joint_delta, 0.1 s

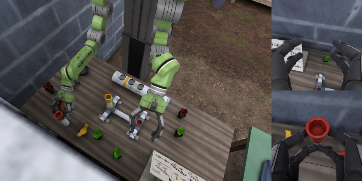R joints -8 -10 41 66 18 -58 103, 655 -114 935, 72 13 -68, 17 -99 0, 36, tips 19 -23 147, 18 28 147, -18 7 141, -18 -5 141. L joints 20 -20 87 69 41 -103 114, 605 347 1248, 78 12 -62, 15 -99 0, 66, tips 18 41 147, 18 -41 147, -18 -41 146, -18 41 147. Torso joints 812. Base. Camera 771 351 1825, -46 -17 -87, -47 88 8

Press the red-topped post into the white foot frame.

R491479550531543419496485t500519494i500471491m500494497r500506498 L500499500501501500500501t500500500i500500500m500499500r500500500 B500500500
